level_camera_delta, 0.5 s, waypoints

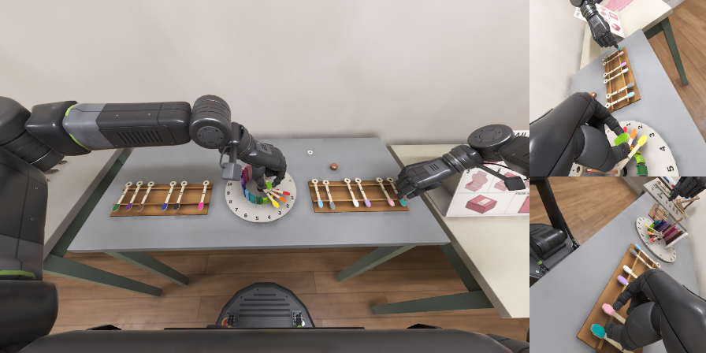R 448 475 309, -1 100 0, -100 -1 -10, 8, tips 15 30 124, 15 64 125, 6 43 74, -10 40 66, -21 39 60. L 11 375 280, 0 100 0, -97 0 -24, 3, tips 15 -34 124, 16 -59 125, 7 -43 66, -9 -41 59, -20 -38 55. Base. Head 0 49. Camera 1388, 0 77 63, 100 0 0

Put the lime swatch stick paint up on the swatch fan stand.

R519514501500501499501t500500500i500500500m500500500r500500500l501500499 L500501500500500500497t502489497i502510497m500500500r500500500l500499500 B500500500 E500499
